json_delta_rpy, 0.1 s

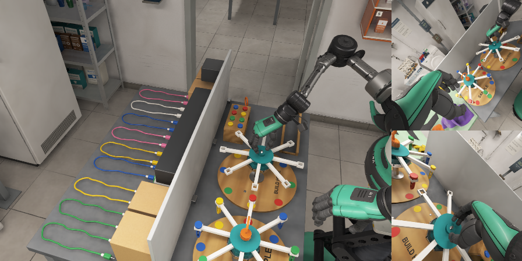R 461 -55 167, 1 3 -100, 91 42 2, 25, tips 14 23 124, 24 64 126, 6 62 125, -10 43 56, -22 42 51. L 267 355 417, 0 0 -100, -94 35 0, 46, tips 15 -16 125, 21 -77 126, 4 -77 125, -12 -78 122, -28 -80 109. Base. Camera 451 790 1023, 22 -70 -68, -96 -29 -1

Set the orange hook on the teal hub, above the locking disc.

{"right": {"position": {"x": -0.5, "y": -0.2, "z": 9.4}, "grip": 0.44, "index": {"index_x": 0.0, "index_y": 1.4, "index_z": -0.1}, "ring": {"ring_x": 0.0, "ring_y": -0.7, "ring_z": 1.9}, "little": {"little_x": 0.5, "little_y": -0.6, "little_z": 1.8}}}
